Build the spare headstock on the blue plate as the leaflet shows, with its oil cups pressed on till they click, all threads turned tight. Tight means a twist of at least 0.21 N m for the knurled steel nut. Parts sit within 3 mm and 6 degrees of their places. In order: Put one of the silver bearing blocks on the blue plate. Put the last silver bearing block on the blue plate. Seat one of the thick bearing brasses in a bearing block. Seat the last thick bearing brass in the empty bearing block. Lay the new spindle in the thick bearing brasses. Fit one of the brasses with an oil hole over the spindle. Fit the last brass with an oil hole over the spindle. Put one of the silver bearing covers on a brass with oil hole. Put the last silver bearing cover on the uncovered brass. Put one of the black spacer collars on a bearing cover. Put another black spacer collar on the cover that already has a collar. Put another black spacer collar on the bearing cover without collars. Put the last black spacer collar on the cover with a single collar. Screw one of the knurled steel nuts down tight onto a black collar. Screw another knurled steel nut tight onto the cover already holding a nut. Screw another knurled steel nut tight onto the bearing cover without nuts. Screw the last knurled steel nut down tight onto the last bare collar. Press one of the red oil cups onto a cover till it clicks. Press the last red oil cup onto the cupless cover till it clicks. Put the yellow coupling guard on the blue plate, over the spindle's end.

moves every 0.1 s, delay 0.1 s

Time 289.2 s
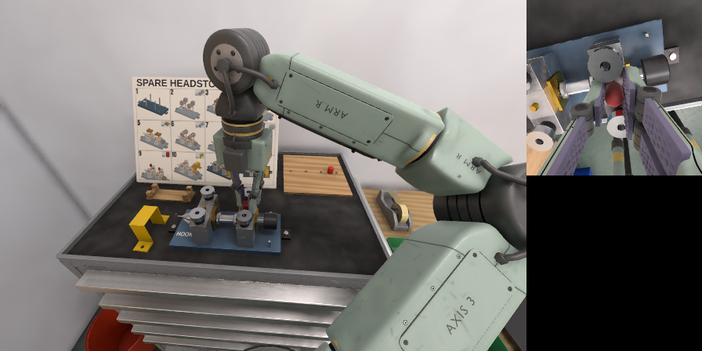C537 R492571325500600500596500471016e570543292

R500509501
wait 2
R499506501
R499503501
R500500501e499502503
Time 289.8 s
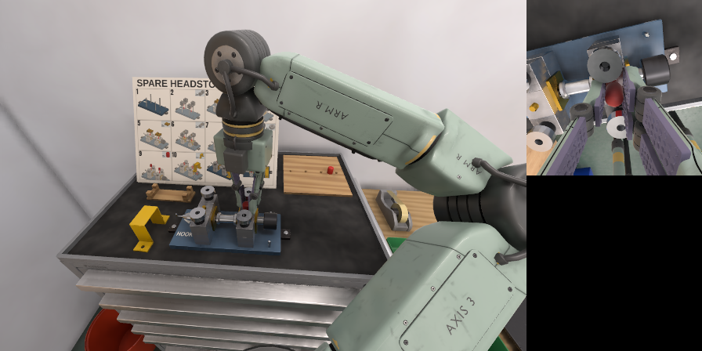C537 R492571325500600500596500471016e570544293

R500498501
hold
hold
R499498501500500500510
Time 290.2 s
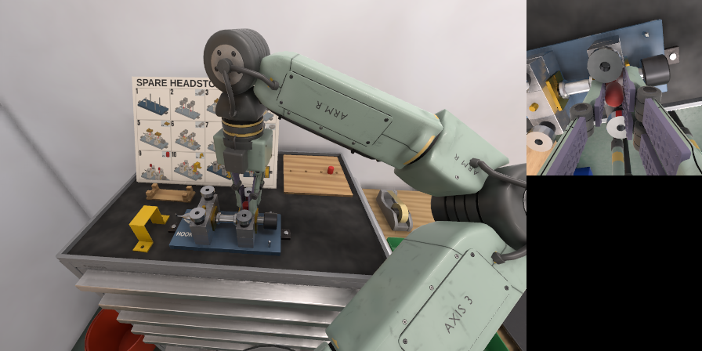C537 R492571325500600500596500471016e570544293

R499498501500500500507
hold
hold
R501497500
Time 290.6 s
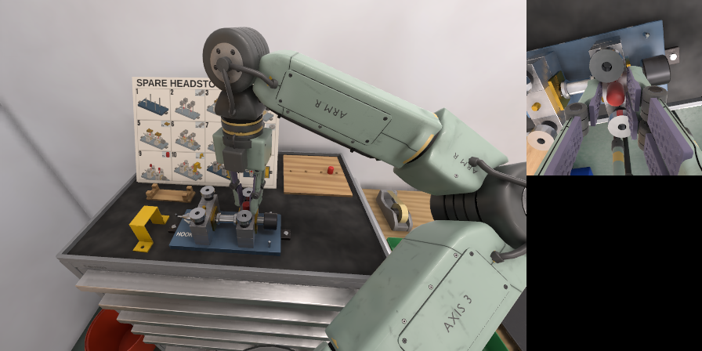C537 R492571325500600500596500471023e569544293

R501490500
R502482502500498500500
R506474505500495500500
R514476512500488500507e498494498
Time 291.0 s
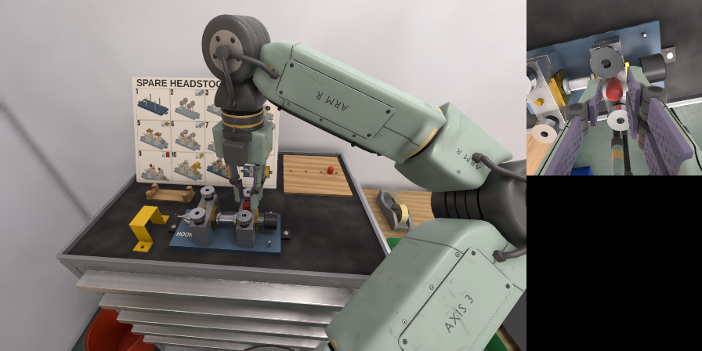C537 R492567325500600500596500472023e569542293

R524487521500480499500e503494489
R533498528500474499500e507502490
R538505532500470500500e510511495
R539510534500468500500e510513497
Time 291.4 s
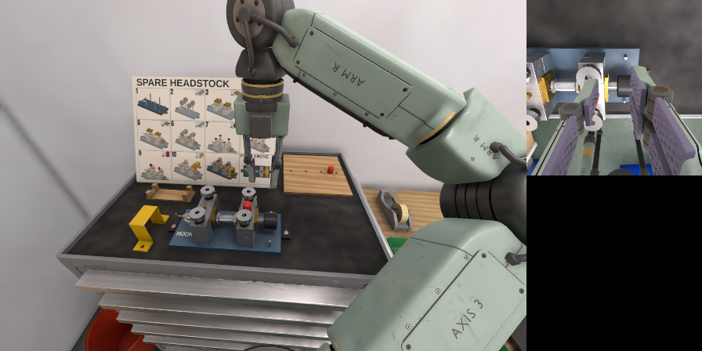C537 R502560333500600500600500498030e569540290

R539513534501468500500e508511496
R539513534501468500500e506510498
R540513535501468499500e505508499
R540514535501467499500e502501498
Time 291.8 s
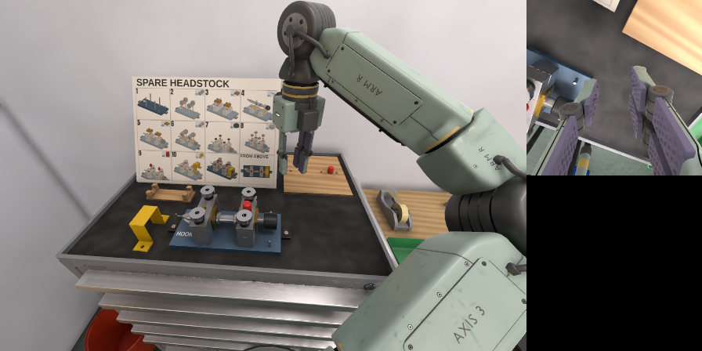C537 R518565348499600499590501544030e573546289

R539514534501467500500e500495495
R539514534501468500500e499499501
R539513535501468499500e496498505
R538514534501469499500e496504509
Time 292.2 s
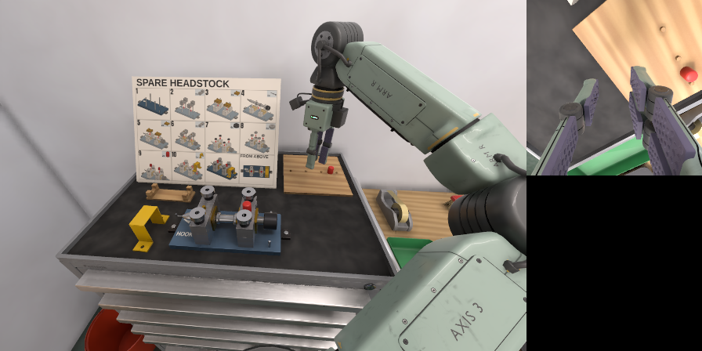C537 R535570362499600499559501580030e573546289

R536513532501470499500e495509514
R531514528501474500500
R522514520501481499500
R513513512501488499500
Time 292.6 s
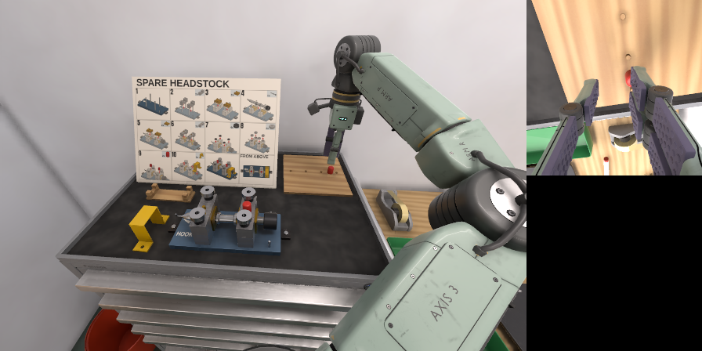C537 R550576376499600499521501598030e571549295

R506510506e501502500
R502507503e501498497
hold
R500500500
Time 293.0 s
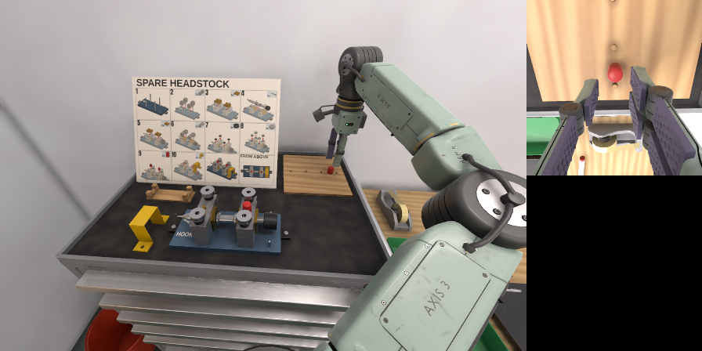C537 R554580379500600500510500599030e571550296

hold
R500500500500499500500
hold
R500500500
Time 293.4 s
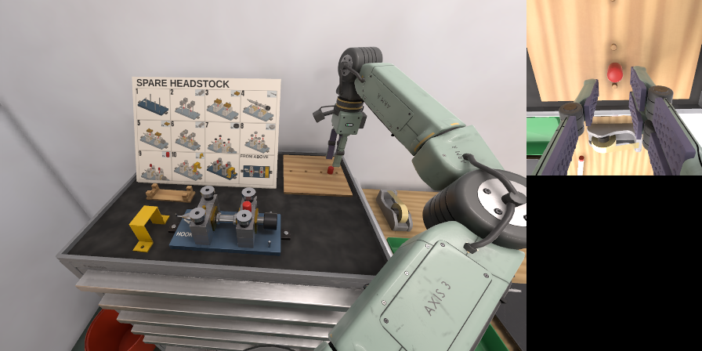C537 R554580379500600500510500600030e571550296

R500503500
R501507500
R501512501
R501516501
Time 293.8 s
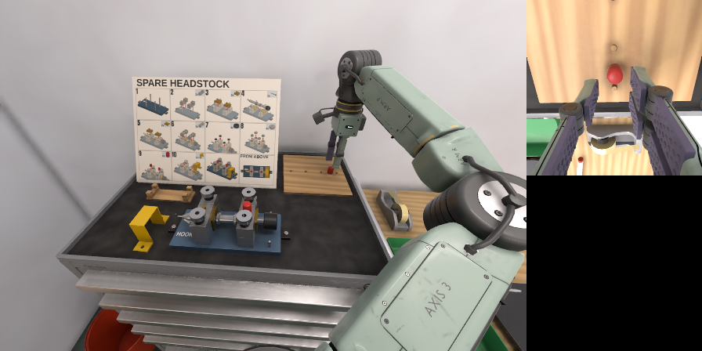C537 R554582379500600500509500600030e571551296

R500516500
R500511499
R500505500
hold
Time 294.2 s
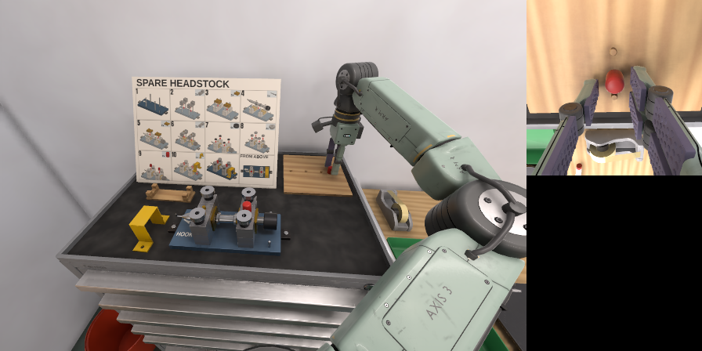C537 R554588379500600500509500600030e573554295

hold
R500500500500500500478
hold
hold
hold
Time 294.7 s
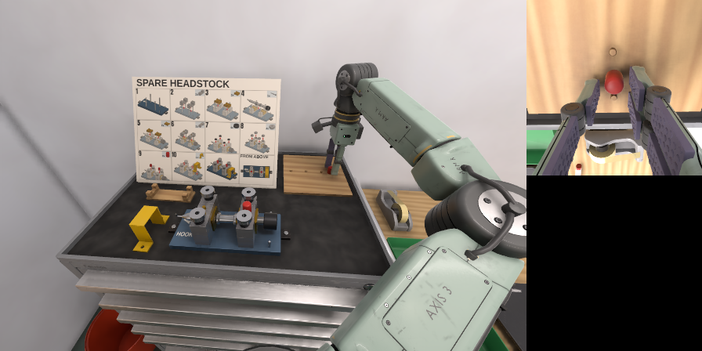C537 R554588379500600500509500600025e573554295

hold
hold
hold
hold
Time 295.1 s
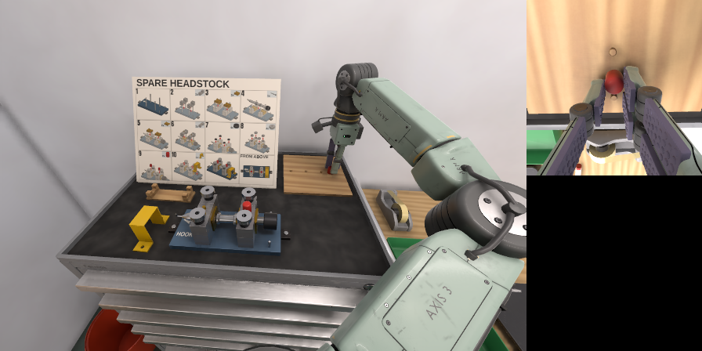C537 R554588379500600500509500600016e573554295

R499495499500501500500
R495489497500502500500
R485483491500506500500
R475481484500511500500
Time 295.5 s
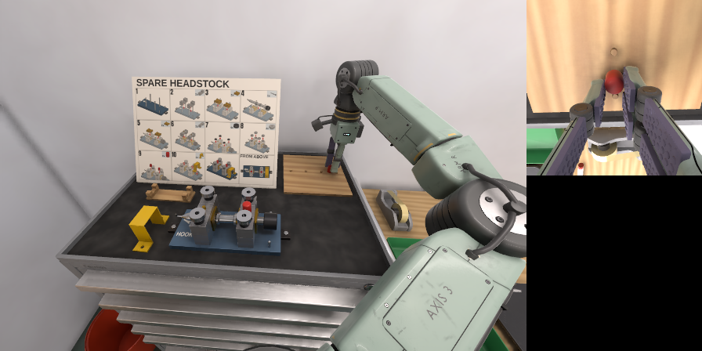C537 R554586379500600500511500599016e572553295

R466483477500515500500
R460484472500518500500
R458485472500519501500
R456485471499520501500
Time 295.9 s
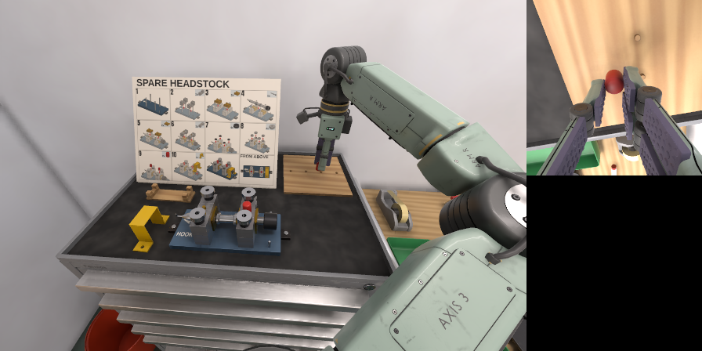C537 R540579370501600501531499595016e573547291

R456486471499520501500
R457486472499519501500
R457485472499519501500
R456485472499520501500e491484498
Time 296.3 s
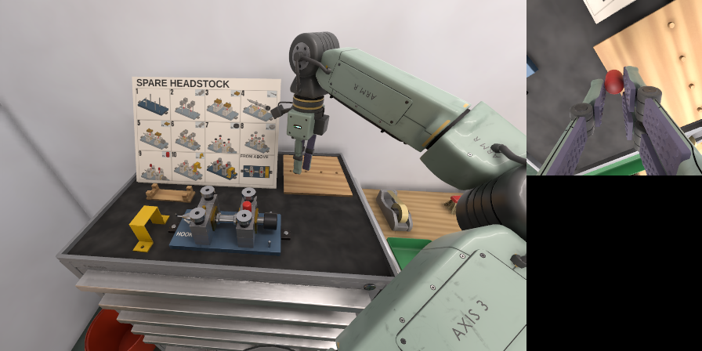C537 R524573359501600501554499584016e571539287

R456485471500520501500e491491505
R457486472500519501500e491498511
R457487472499519501500e488493511
R456488471499519501500e485492513
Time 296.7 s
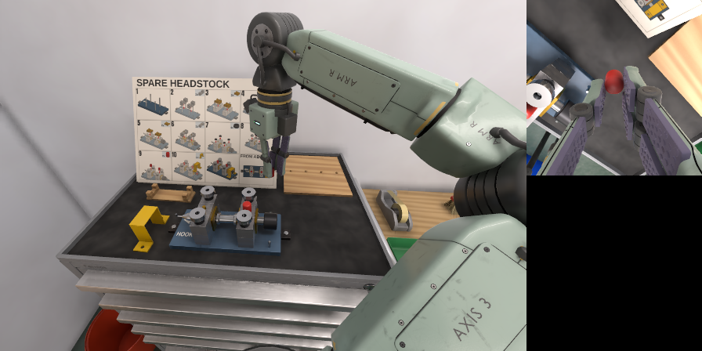C537 R503566345501600501578499563016e567534288

R456491471500519500500e484494516
R456495472500520500500e483501523
R457497472499519501500e481501524
R461499475499517501500e481501522
